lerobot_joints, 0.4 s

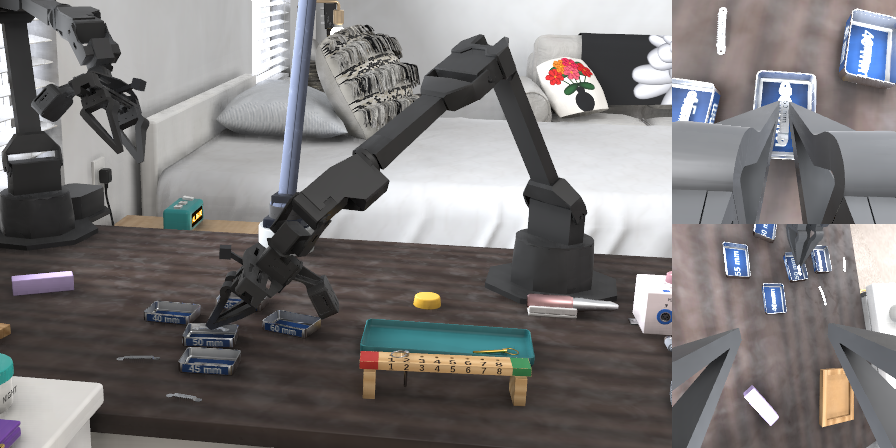R joints 51 -12 110 2 47 135, 313 -146 945, 34 46 -82, 92 0 39, 66. L joints 41 32 90 -137 -32 -67, 438 43 748, 14 -60 -78, -97 -24 1, 7. Camera 1508 486 1203, -93 -24 -26, -26 97 2
{"right_j1.pos": 51.4, "right_j2.pos": -12.0, "right_j3.pos": 110.1, "right_j4.pos": 1.8, "right_j5.pos": 46.7, "right_j6.pos": 134.8, "right_grip.pos": 100, "left_j1.pos": 41.1, "left_j2.pos": 32.3, "left_j3.pos": 90.4, "left_j4.pos": -136.8, "left_j5.pos": -32.0, "left_j6.pos": -67.3, "left_grip.pos": 11}

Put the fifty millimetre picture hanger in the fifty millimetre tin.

{"right_j1.pos": 51.4, "right_j2.pos": -12.0, "right_j3.pos": 110.1, "right_j4.pos": 1.8, "right_j5.pos": 46.7, "right_j6.pos": 134.8, "right_grip.pos": 100, "left_j1.pos": 41.3, "left_j2.pos": 34.1, "left_j3.pos": 90.4, "left_j4.pos": -135.9, "left_j5.pos": -30.8, "left_j6.pos": -69.0, "left_grip.pos": 4}
